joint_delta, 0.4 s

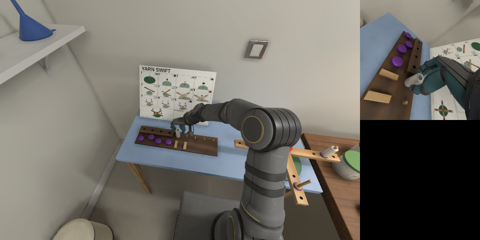R joints -1 34 25 104 37 25 -82, 462 255 56, 0 0 -100, 35 94 0, 32, tips 13 17 104, 18 62 105, 4 62 105. Torso joints 514. Base. Camera 16 172 682, 64 11 -76, 17 -99 0

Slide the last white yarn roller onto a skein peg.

R500500500500500500500487t500507500i499492500m500494500 B500500500
